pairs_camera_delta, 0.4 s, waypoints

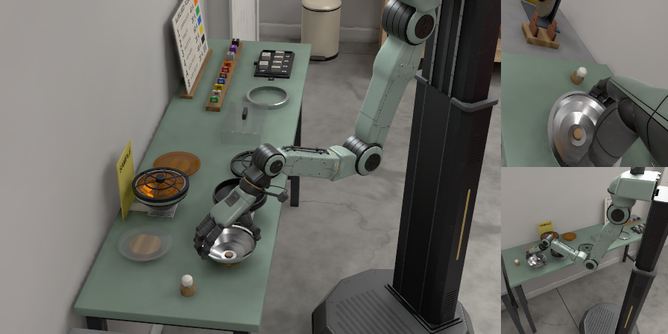R -54 215 2136, -2 84 54, -87 25 -42, 115, tips 21 -25 140, 27 139 140, 5 139 141, -16 136 140. Base. Camera 1404, -1 -84 -55

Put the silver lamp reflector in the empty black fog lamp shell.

position x=+0 y=+0 z=+0 thumb thumb_x=-2 thumb_y=+26 thumb_z=+8 index index_x=-1 index_y=-21 index_z=+7 middle middle_x=+1 middle_y=-11 middle_z=+3 ring ring_x=+0 ring_y=-7 ring_z=+2 | base forward=+0 left=+0 turn_left=+0.0
